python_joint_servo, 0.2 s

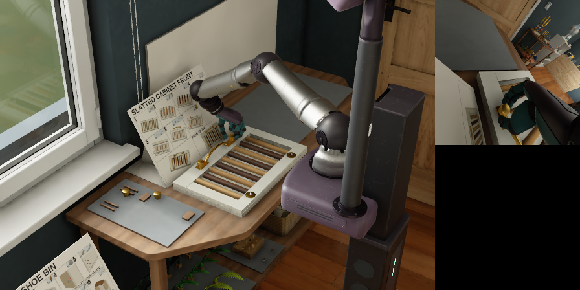R joints 25 82 21 44 127 -84 -41, 593 -281 58, 0 -1 -100, -74 -67 0, 24, tips 15 24 124, 24 64 125, 6 63 125, -10 43 56, -22 42 51. Torso joints 745. Base. Camera -540 1453 1382, 47 -69 -55, -83 -56 -1
arm.servo_j([0.443, 1.423, 0.361, 0.764, 2.223, -1.467, -0.715])
arm.gripper.move(0.024)
arm.move_thumb(0.015, 0.024, 0.124)
arm.move_index(0.024, 0.064, 0.125)
arm.move_middle(0.006, 0.063, 0.125)
arm.move_ring(-0.010, 0.043, 0.056)
arm.move_little(-0.022, 0.042, 0.051)
torso.move(0.745)
base.move(0.000, 0.000, 0.000)

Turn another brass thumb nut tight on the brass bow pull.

arm.servo_j([0.469, 1.294, 0.339, 1.065, 2.034, -1.182, -0.868])
arm.move_thumb(0.015, 0.026, 0.124)
arm.move_little(-0.021, 0.041, 0.052)
